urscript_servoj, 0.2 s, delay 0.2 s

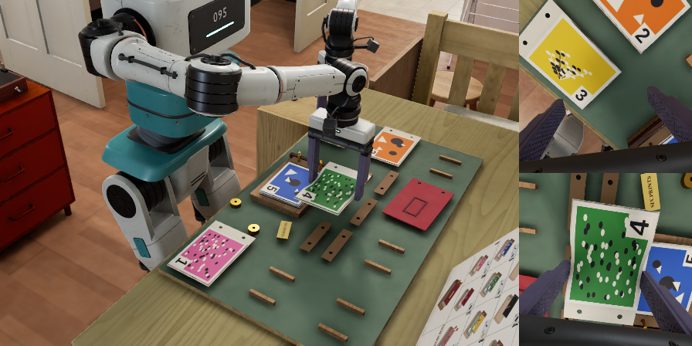R joints 96 14 -104 87 -83 77 -18, 471 -28 91, 1 0 -100, -100 1 -1, 101. L joints 90 59 -96 131 -94 85 -55, 340 215 96, 0 -1 -100, 80 -60 1, 119. Torso joints 377. Base. Camera 863 -970 844, -43 69 -58, 84 54 1
servoj([1.6842, 0.2523, -1.8230, 1.5173, -1.4550, 1.3495, -0.3204]) # right
rq_move(54) # right
servoj([1.5638, 1.0226, -1.6676, 2.2792, -1.6421, 1.4879, -0.9520]) # left
rq_move(17) # left
set_torso([0.377])
set_base([0.000, 0.000, 0.0000])

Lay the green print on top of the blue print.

servoj([1.7259, 0.2123, -1.8361, 1.7930, -1.4695, 1.3089, -0.0138]) # right
rq_move(56) # right
servoj([1.5534, 1.2958, -1.7069, 2.2836, -1.6765, 1.4579, -0.6738]) # left
set_torso([0.376])
set_base([0.000, 0.000, -0.0005])
